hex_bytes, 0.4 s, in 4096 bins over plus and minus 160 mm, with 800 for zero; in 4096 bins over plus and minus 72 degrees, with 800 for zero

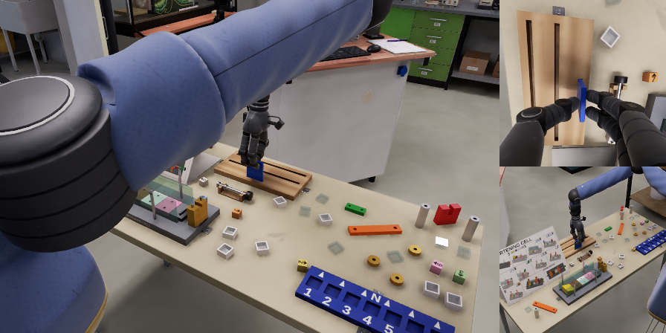R 27 637 1052, -4 100 -8, -51 -9 -86, 8, tips 0 -16 177, 15 13 179, -15 15 178. Base. Camera 727, 1 53 85, 100 -2 0

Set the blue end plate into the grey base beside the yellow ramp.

800800800800800800FFF8008387E98007D37EB8007DB7F2800800800
